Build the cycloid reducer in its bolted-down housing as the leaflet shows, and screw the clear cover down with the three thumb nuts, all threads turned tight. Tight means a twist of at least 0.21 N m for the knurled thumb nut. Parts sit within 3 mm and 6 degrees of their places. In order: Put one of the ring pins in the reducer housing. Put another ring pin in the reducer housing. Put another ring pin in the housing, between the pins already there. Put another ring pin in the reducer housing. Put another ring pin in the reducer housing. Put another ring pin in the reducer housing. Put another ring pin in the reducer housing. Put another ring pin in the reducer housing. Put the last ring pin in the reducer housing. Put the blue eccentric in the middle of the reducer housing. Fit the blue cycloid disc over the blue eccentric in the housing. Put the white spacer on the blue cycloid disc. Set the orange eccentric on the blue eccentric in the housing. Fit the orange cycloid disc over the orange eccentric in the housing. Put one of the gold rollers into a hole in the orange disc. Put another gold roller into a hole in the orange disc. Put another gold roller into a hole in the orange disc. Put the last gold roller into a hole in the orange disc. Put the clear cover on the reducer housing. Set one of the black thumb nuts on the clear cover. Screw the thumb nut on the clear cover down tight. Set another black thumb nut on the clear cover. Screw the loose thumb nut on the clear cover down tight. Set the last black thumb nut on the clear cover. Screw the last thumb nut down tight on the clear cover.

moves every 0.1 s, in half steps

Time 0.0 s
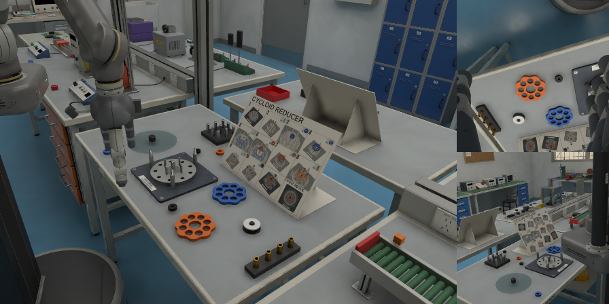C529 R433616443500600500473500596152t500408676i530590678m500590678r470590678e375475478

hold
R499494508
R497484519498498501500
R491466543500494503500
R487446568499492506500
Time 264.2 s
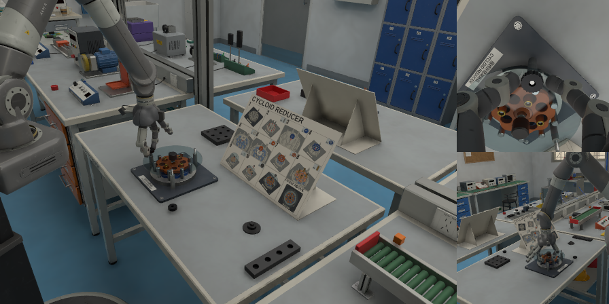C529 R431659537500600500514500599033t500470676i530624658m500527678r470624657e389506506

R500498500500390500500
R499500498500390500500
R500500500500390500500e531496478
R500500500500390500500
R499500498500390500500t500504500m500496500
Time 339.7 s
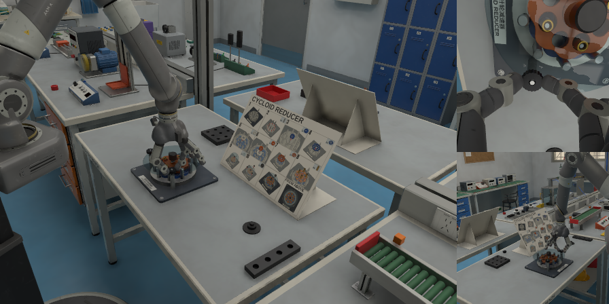C529 R455659503500600500583500556022t500476675i530602672m500521677r470603672e403506500

R500500500500572500500i500492504r500491504
R500500500500572500500r500493503e477516533
R500500500500572500500
R500500500500572500500
R500500500500572500500i500498501r500499501
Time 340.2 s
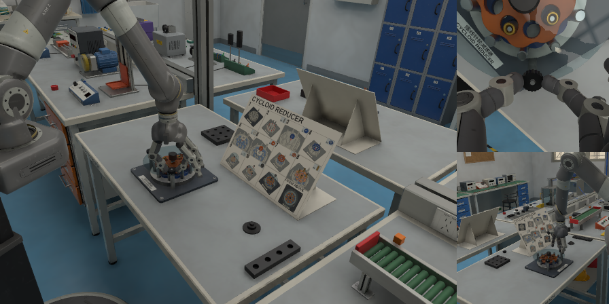C529 R455659503500600500599500490022t500476675i530596675m500521677r470595676e397510508

R500500500500572500500
R500500500500574500500
R500500500500574500500
R500500500500572500500e475526534
R500500500500566500500
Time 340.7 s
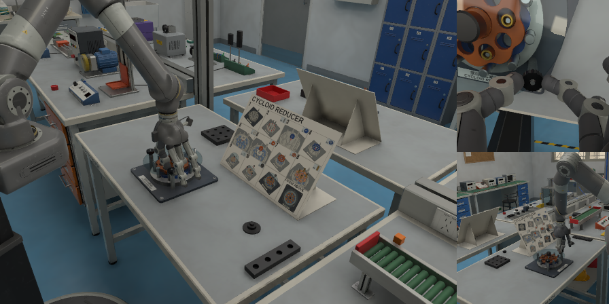C529 R455659503500600500570500429022t500476675i530595676m500521677r470595676e391516517

R500500500500542500500
hold
hold
hold
hold
R499500498
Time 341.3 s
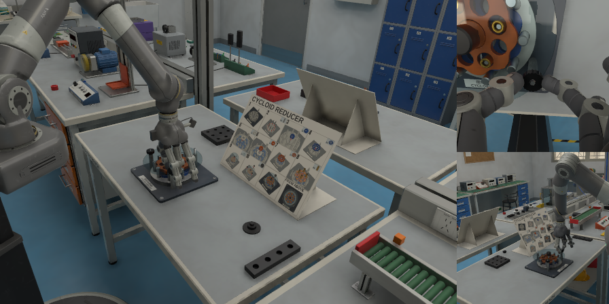C529 R455659503500600500561500421022t500476675i530595676m500521677r470595676e390518519

hold
hold
R499500498500516500500
R499500498500530500500
R499500498500534500500
R499500498500530500500
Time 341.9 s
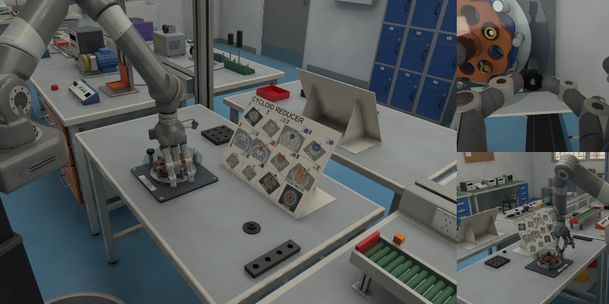C529 R455659503500600500545500411022t500476675i530595676m500521677r470595676e388519520

R499500498500520500500
hold
hold
R500500500500516500500
R500500500500528500500
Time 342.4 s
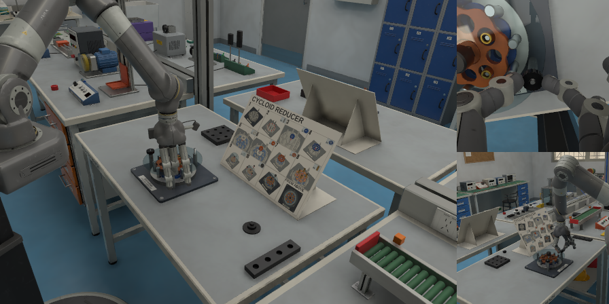C529 R455659503500600500534500406022t500476675i530595676m500521677r470595676e387520522

R500500500500534500500
R500500500500532500500
R500500500500520500500
hold
hold
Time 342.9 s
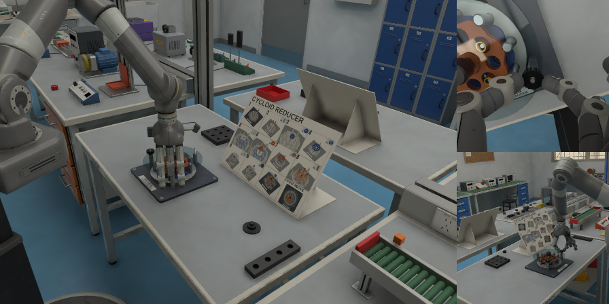C529 R454659503500600500517500401022t500476675i530595676m500521677r470595676e385523524

hold
R504500499500514500500
R504500499500528500500
R504502499499532498500
R507500500499530498500
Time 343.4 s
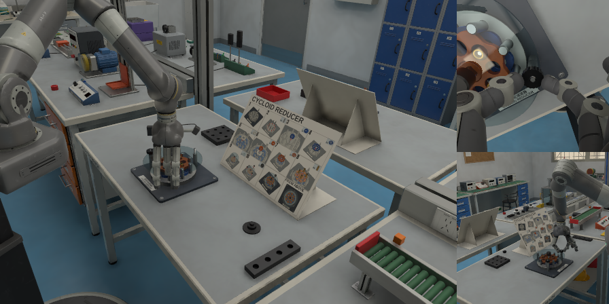C529 R454659503500600500498500400021t500476675i530595676m500521677r470595676e384524525

R507500500500520500500
hold
hold
hold
R500500500500500500500
hold
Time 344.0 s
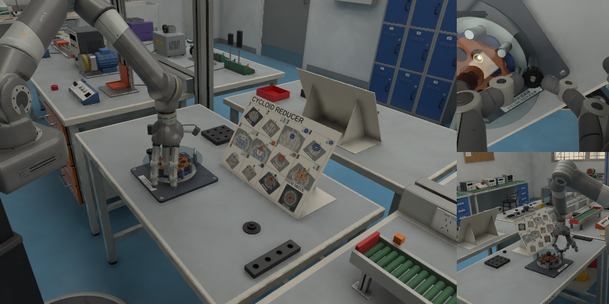C529 R454659503499600500493500400021t500476675i530595676m500521677r470595676e383525526

hold
hold
R500500500
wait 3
Rt500519493m500472488
Rt500506498m500491497
Rt500499500m500501500
Rt500498500m500502500
Rt500497500m500502500
Rt500496500m500503500
Rt500496500
Rt500498500i500505497m500503500r500505497
Rt500498500i500517491m500503500r500516491
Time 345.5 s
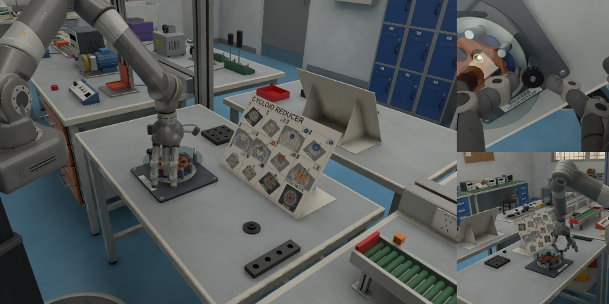C529 R454659503499600500492500400033t500471675i530595676m500526678r470595676e383525526

Ri500520488r500520488
R500498500i500517490r500519488
R504492499i500513491r500515489
R506484498i500510493r500509493
R503470498i500507494r500506495
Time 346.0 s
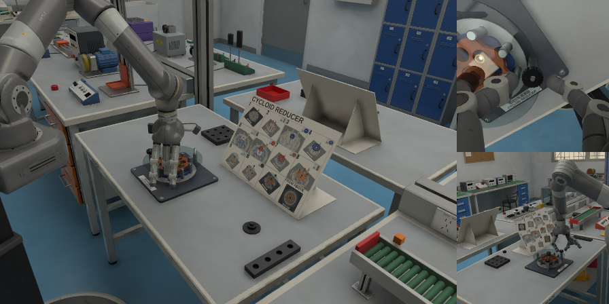C529 R455657503500600500492500400036t500469675i530620661m500528678r470621660e383524525

R502458499r500504497
R500452500
R500454500
R500466500
R500480500
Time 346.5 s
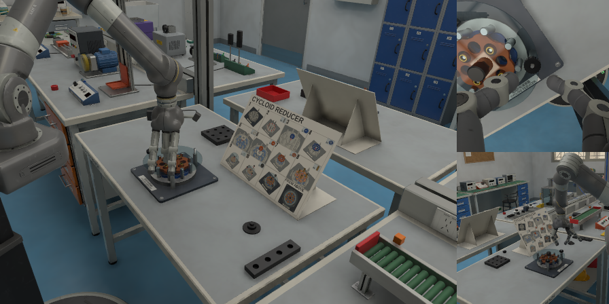C529 R455646503500600500492500400036t500469675i530624657m500528678r470625657e378517521

hold
hold
hold
B504500500
B513500500
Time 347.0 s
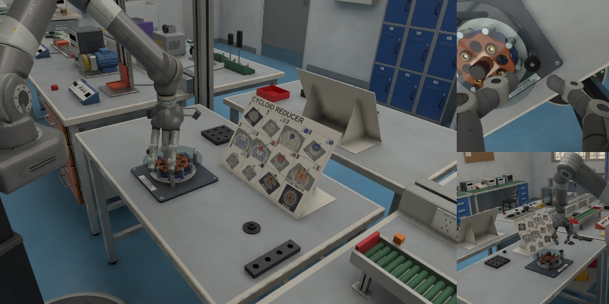C529 R455645503500600500492500400036t500469675i530624657m500528678r470625657e378517521

B526500500
B539500501
B549500501
B556500501
B560500501
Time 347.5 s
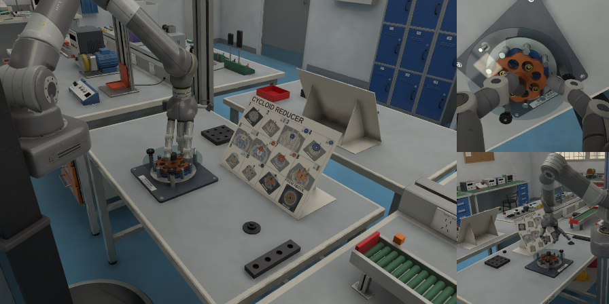C529 R466645523500600500492500400036t500469675i530624657m500528678r470625657e389517541

B561500501
B560500501
B555500500
B547500500
R499498498 B536500500
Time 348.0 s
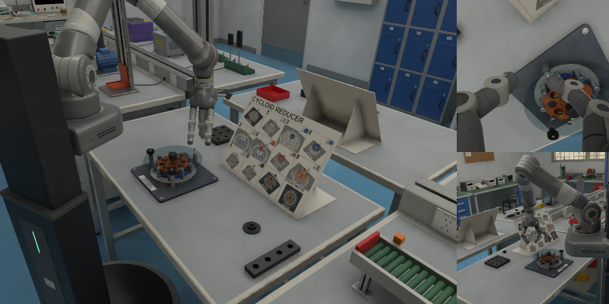C529 R481645550499600500492500400036t500469675i530624657m500528678r470625657e404517568

B524500500
B512500500
hold
hold
hold
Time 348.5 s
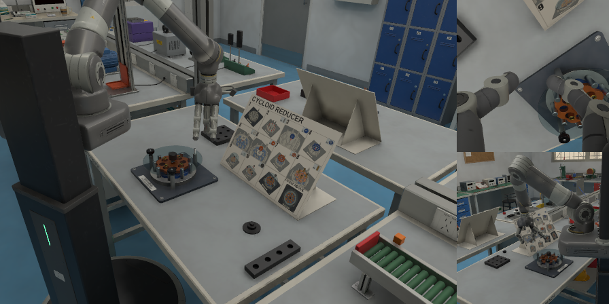C529 R484645556499600500493500400036t500469675i530624657m500528678r470625657e407517573

hold
hold
hold
R494500512500490500500t500498500m500502500
R486500529500476503500
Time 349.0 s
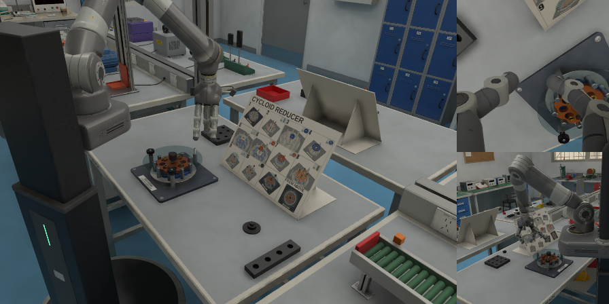C529 R483645556499600500495500400036t500469675i530624657m500529678r470625657e406516573

R483500559501458504500
R486500585499440506500
R502500601497426507500
R521500607497420507500
R542500605497420507500
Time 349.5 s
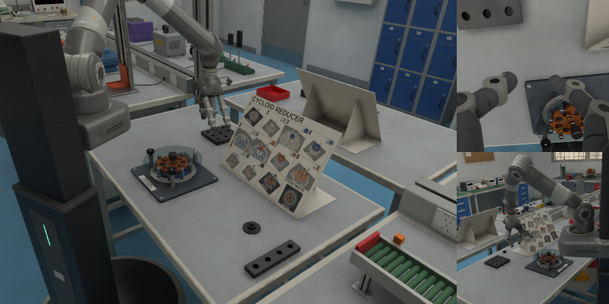C529 R483645579495600496552499415040t500468675i530624657m500530678r470625657e407517574

R556500597496420505500
R571500587496420505500
R583500576498424504500e566550515
R595500555498448501500
R605502534500474500500
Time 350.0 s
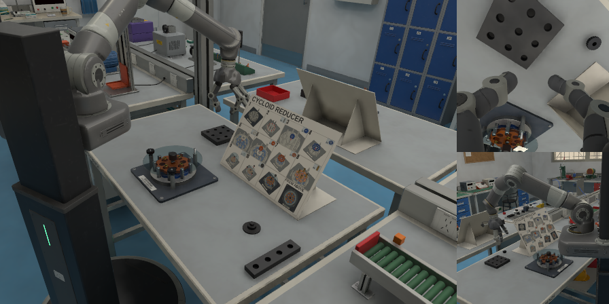C529 R503645602496599488595500468040t500468675i530624657m500530678r470625657e424530578

R609510502
R608522473502498499500
R593544452
R575562443
R549574451
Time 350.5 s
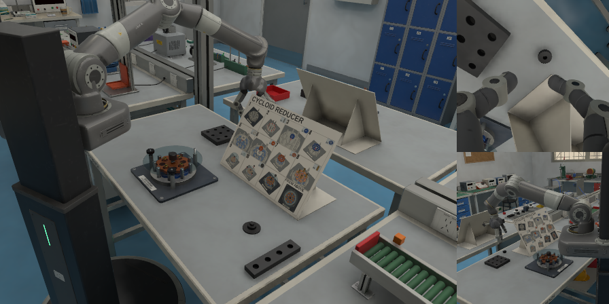C529 R529654595496599487596501473040t500468675i530624657m500530678r470625657e446546574

R529572468
R510554483
R501534494
R499514498
hold
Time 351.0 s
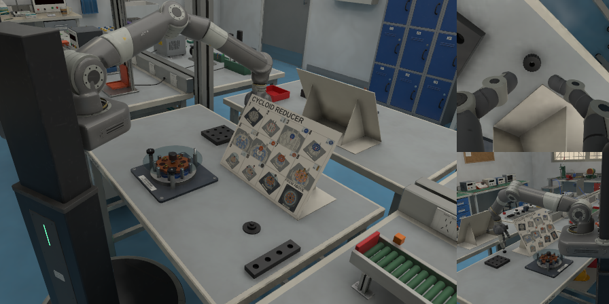C529 R532666591496599488596500472040t500468675i530624657m500530678r470625657e451553574

hold
hold
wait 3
R501500502
hold
R500500500
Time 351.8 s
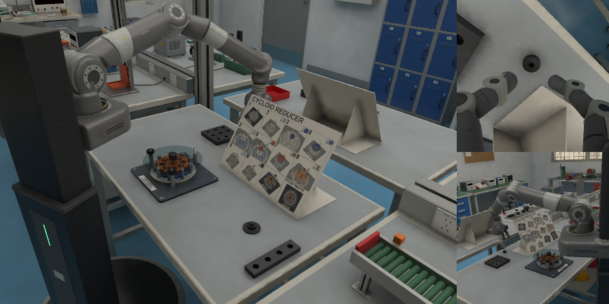C529 R533666591496599488596500472040t500468675i530624657m500530678r470625657e451553574

hold
hold
R500504500
R498512501
R498526501
R501534502
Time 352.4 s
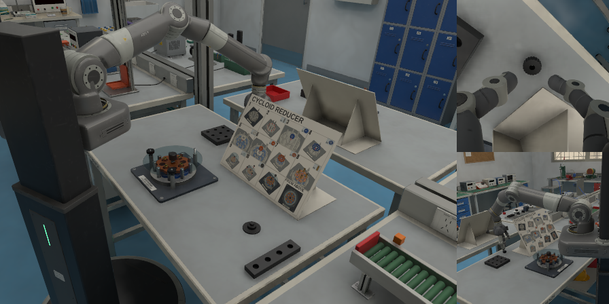C529 R532669591496599488596500472040t500468675i530624657m500530678r470625657e451554574

R501538502
R500536500
R500528500
R500518500
R500506500502500499500
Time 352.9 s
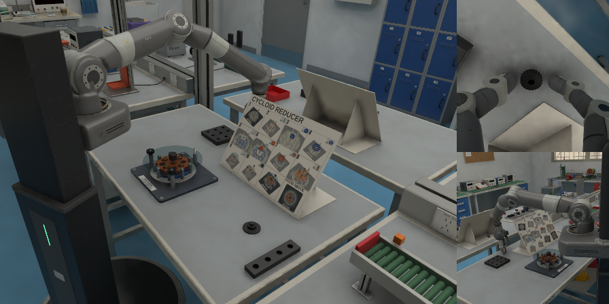C529 R532678591496599488596500472040t500468675i530624657m500530678r470625657e453560574

hold
R498502501t500501500m500497500r500499501
Rt500504499i500494505m500493498r500494505
Rt500507498i500493506m500488497r500493506
Rt500508498i500492506m500490497r500493506
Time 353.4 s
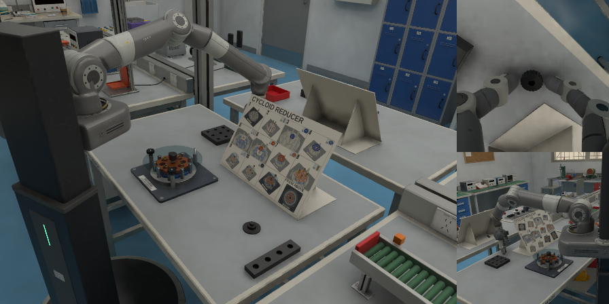C529 R532678592497599489596500472031t500470675i530620660m500524676r470620661e453559574

Ri500492506m500493498r500492506
Rt500506499i500492506m500494499r500492506
Rt500505500i500492505r500492506
Rt500504500i500492505m500495499r500492505
R500498500t500500501i500492505m500500501r500493504
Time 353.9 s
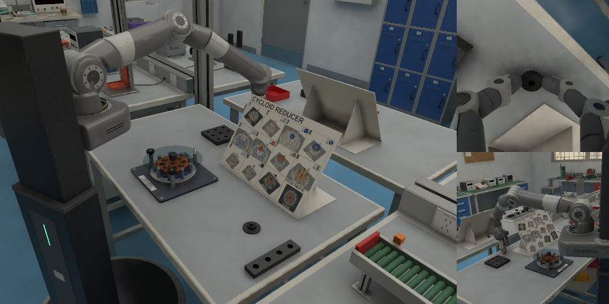C529 R532678592497599489596500472025t500474675i530608669m500521676r470609669e453559574

R500490500i500494504r500498501
R500478500t500502500i500498501m500498500r500499500
R500456500i500501499m500496499e490476502
R497436502i500503498r500500499e486462500
R486420515t500503500e475452503
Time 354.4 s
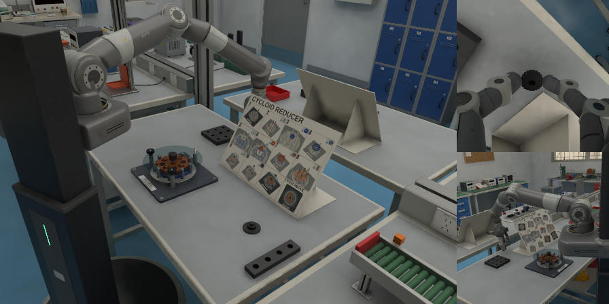C529 R532669592497599489596500472026t500473675i530605671m500522677r470605671e451554574

R471414528m500496499r500502499e463446506
R445422541t500504499i500499500m500494498r500500501e447446515
R421438543i500497502m500493498r500496503
R393462529t500505498i500494504m500492497r500492504
R377480506t500506498i500494504m500491497r500494503
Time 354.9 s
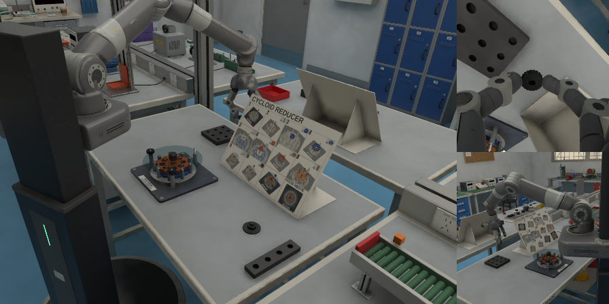C529 R514651601497599489596499472025t500474676i530603672m500522677r470603673e434537578

R375492475498502501500t500505499i500493504m500492498r500494503
R382498451t500505498i500496502m500491497r500495502
R393500428t500506498i500497501m500490497r500496502
R402500412e442438470
R411500401t500507498i500498501r500499501e453442464
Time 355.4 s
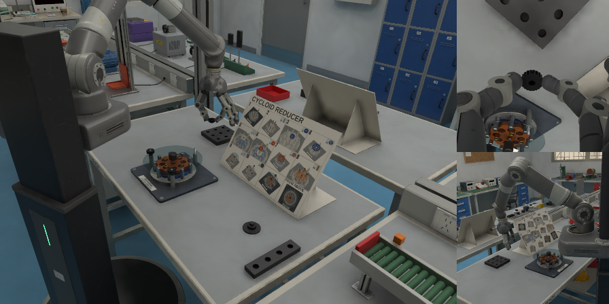C529 R484650586497599489596499471024t500474675i530596676m500521677r470596676e412517573

R423500393m500490497e467446457
R438500384e484450453
R454500378e498456452
R475500384e515466455
R497500395e528478463
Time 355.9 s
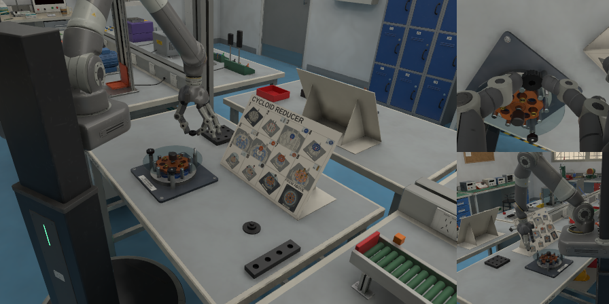C529 R469650554497599489596500471024t500474675i530595677m500521677r470595676e409504559

R513506420
R519512447
R515516472t500506498m500491497r500499500
R508518490t500503500i500501499m500495499r500501499
R502512499t500502500i500506497m500496499r500506497
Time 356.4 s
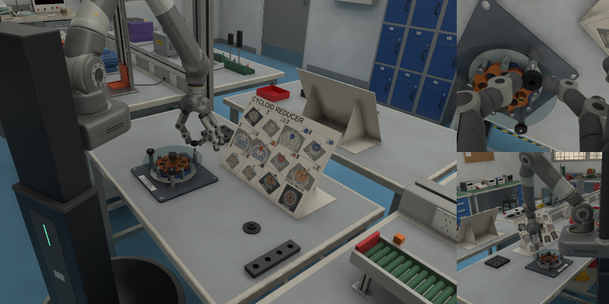C529 R472653541496599489596500471024t500474675i530595676m500522677r470594676e417504557

R500504500i500508496r500509496
Ri500509495r500509496
Ri500506496r500506497
hold
R502504499498500501500i500503498r500503498
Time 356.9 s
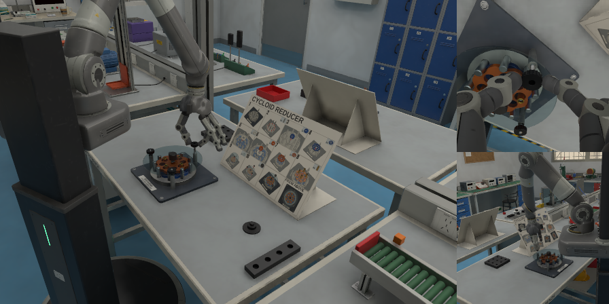C529 R472653541497599488596500471025t500473676i530605671m500522677r470605672e418504557

R502506499
R503508500
R500508500
R500510500
R500510500
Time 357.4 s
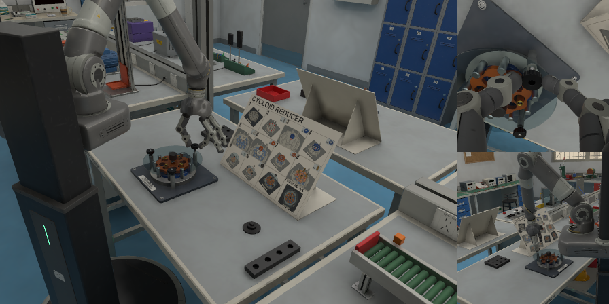C529 R472656541496599488596500471025t500473676i530606670m500522677r470607670e419506559

R500508500
R500508500
R500510500
R500508500m500497499
R500504500t500501500m500499500
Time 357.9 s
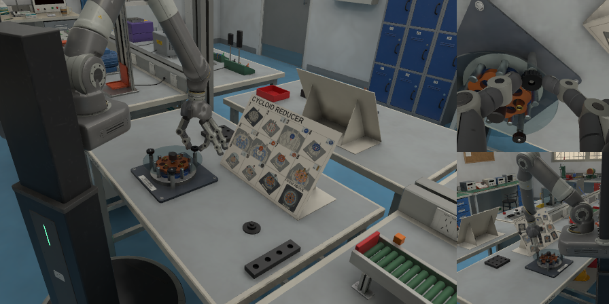C529 R472658541496599488596500471025t500473676i530606670m500522677r470607670e421507560

Rt500499500m500501500
Rt500498500m500502500
R502502499t500496500m500504500
hold
R500500500
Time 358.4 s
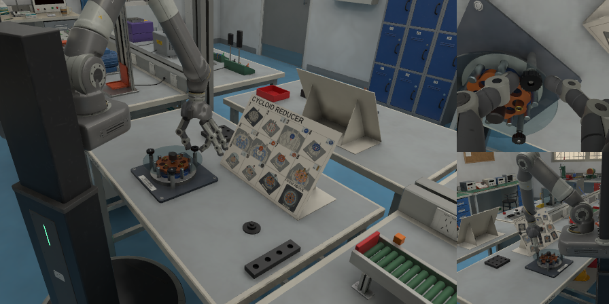C529 R472659541496599488596500471033t500470676i530606670m500526677r470607670e421507560

Ri500507496m500502500r500506496
Ri500511493r500512492
Ri500512492m500502501r500514490
Ri500511492r500510492
Ri500508494r500506495
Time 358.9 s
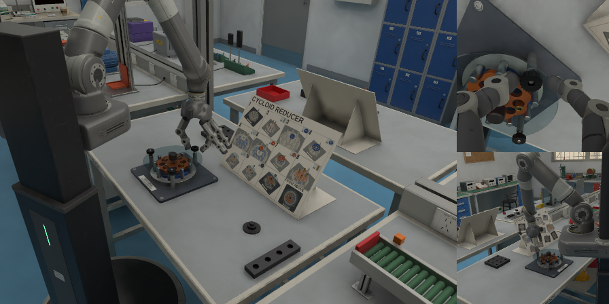C529 R472659541496599488596500471036t500469676i530621660m500528678r470621661e421507560

Rr500504497
R500500500500496500500t500501500i500502498r500504496
R500500500502468499500
R497500500503434500500
R496500498506408501500i500503497
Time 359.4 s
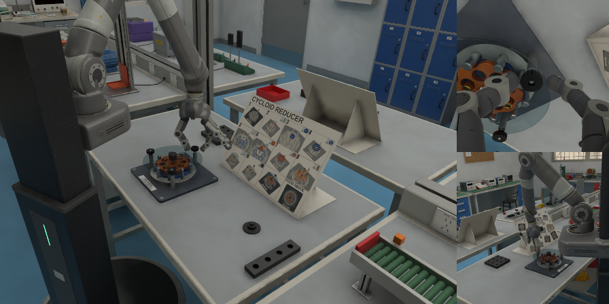C529 R472659541500599489600501505035t500470676i530622659m500528678r470625657e423505556

R499500498506394501500
R499498498507388503500
R497498500505388504500
R499498498505388504500
R500500500505388507500t500505500i500502498m500495500
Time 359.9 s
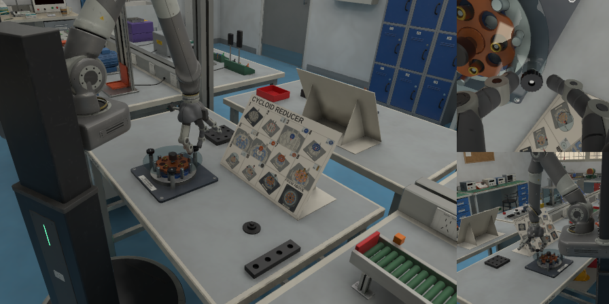C529 R472658541505600497543500590035t500470676i530622659m500528678r470625657e432498538

R502500499503390508500t500503499m500496499r500499501
R502500499502392506500t500507498i500499500m500490497r500495504
R500498500499404506500t500502499i500503497m500497499r500500501
R500498500499428506500t500506498i500502498m500492498r500497503e513502481
R500500500500490503500t500510497i500499500m500487496r500494505
